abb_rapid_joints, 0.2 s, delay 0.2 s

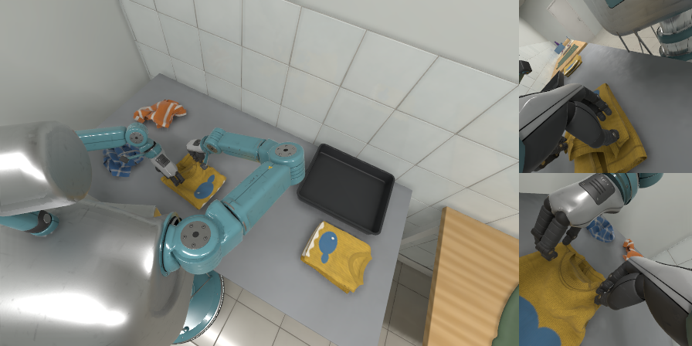R joints 89 45 -110 103 73 -30 6, 479 -124 842, 0 0 -100, 51 86 0, 0, tips 16 38 125, 21 52 126, 3 46 125. L joints 71 17 -87 87 96 -62 -60, 384 -33 832, 0 0 -100, 51 86 0, 30, tips 14 -24 124, 22 -69 126, 4 -69 126. Torso joints 301. Base. Camera -29 -328 1692, 48 -5 -88, 3 -100 7
T_ROB_R: MoveAbsJ [88.6,44.5,-109.6,103.2,72.6,-29.7,6.2], vmax, fine, tool0;
T_ROB_R: g_MoveTo 0.0;
T_ROB_R: Set_thumb [16.1,38.4,125.3];
T_ROB_R: Set_index [21.4,51.7,126.0];
T_ROB_R: Set_middle [3.3,45.8,124.8];
T_ROB_L: MoveAbsJ [71.2,16.8,-87.1,86.7,96.5,-62.0,-60.0], vmax, fine, tool0;
T_ROB_L: g_MoveTo 30.0;
T_ROB_L: Set_thumb [14.3,-24.1,124.0];
T_ROB_L: Set_index [21.6,-69.4,125.8];
T_ROB_L: Set_middle [3.5,-68.9,125.6];
Set_torso [300.7];
Set_base [0.0,0.0,0.0];

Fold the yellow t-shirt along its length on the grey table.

T_ROB_R: g_MoveTo 0.3;
T_ROB_R: Set_thumb [20.1,80.3,102.3];
T_ROB_R: Set_index [18.3,24.6,111.0];
T_ROB_R: Set_middle [5.8,34.5,117.7];
T_ROB_L: MoveAbsJ [69.2,15.9,-87.3,82.7,96.2,-61.5,-63.6], vmax, fine, tool0;
T_ROB_L: g_MoveTo 28.5;
T_ROB_L: Set_thumb [15.3,-25.1,125.0];
T_ROB_L: Set_index [20.6,-68.4,125.8];
T_ROB_L: Set_middle [4.5,-68.9,125.6];
Set_base [0.0,0.1,0.0];
